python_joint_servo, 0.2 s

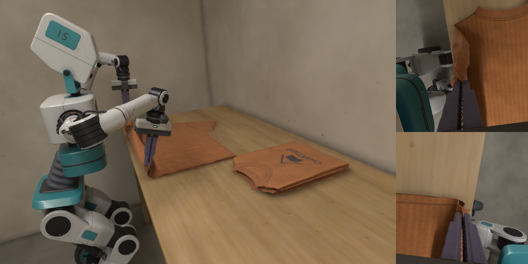R joints 133 76 -121 116 -65 109 -49, 291 -368 862, -31 0 -95, -95 0 31, 4. L joints 151 36 -116 118 -37 85 -23, 290 135 968, -8 0 -100, 100 -1 -8, 3. Torso joints 196. Base. Camera 180 -1324 1284, 31 89 -32, 93 -36 -10
right.servo_j([2.317, 1.328, -2.112, 2.030, -1.133, 1.906, -0.857])
right.gripper.move(0.004)
left.servo_j([2.632, 0.625, -2.022, 2.060, -0.651, 1.486, -0.404])
left.gripper.move(0.003)
torso.move(0.196)
base.move(0.000, 0.000, 0.000)

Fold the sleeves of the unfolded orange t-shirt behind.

right.servo_j([2.317, 1.324, -2.111, 2.028, -1.128, 1.907, -0.854])
right.gripper.move(0.001)
left.servo_j([2.635, 0.626, -2.023, 2.063, -0.649, 1.484, -0.395])
left.gripper.move(0.001)
base.move(0.002, 0.000, -0.001)
